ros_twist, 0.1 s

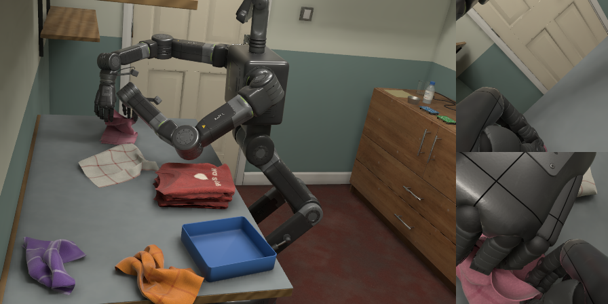R 542 -131 74, -4 -33 -94, 12 93 -34, 0, tips 16 42 123, 21 57 126, 4 56 126, -12 50 122, -27 52 109. L 441 -108 88, -4 -35 -94, 16 92 -35, 0, tips 15 -40 126, 18 -48 125, 5 -49 127, -12 -47 122, -28 -49 109. Base. Camera 586 1742 784, -26 -88 -40, -96 23 13

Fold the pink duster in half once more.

right_twist: {linear: {x: -0.001, y: 0.041, z: -0.023}, angular: {x: -0.19, y: 0.03, z: 0.01}}
right_gripper: {position: 0.000}
right_thumb: {thumb_x: 0.000, thumb_y: 0.000, thumb_z: 0.000}
right_index: {index_x: 0.000, index_y: 0.000, index_z: 0.000}
right_middle: {middle_x: 0.000, middle_y: 0.000, middle_z: 0.000}
right_ring: {ring_x: 0.000, ring_y: 0.000, ring_z: 0.000}
right_little: {little_x: 0.000, little_y: 0.000, little_z: 0.000}
left_twist: {linear: {x: 0.005, y: 0.054, z: -0.037}, angular: {x: -0.23, y: 0.04, z: -0.01}}
left_gripper: {position: 0.000}
left_thumb: {thumb_x: 0.000, thumb_y: 0.000, thumb_z: 0.000}
left_index: {index_x: 0.000, index_y: 0.000, index_z: 0.000}
left_middle: {middle_x: 0.000, middle_y: 0.000, middle_z: 0.000}
left_ring: {ring_x: 0.000, ring_y: 0.000, ring_z: 0.000}
left_little: {little_x: 0.000, little_y: 0.000, little_z: 0.000}
cmd_vel: {linear: {x: 0.000, y: 0.000}, angular: {z: 0.00}}
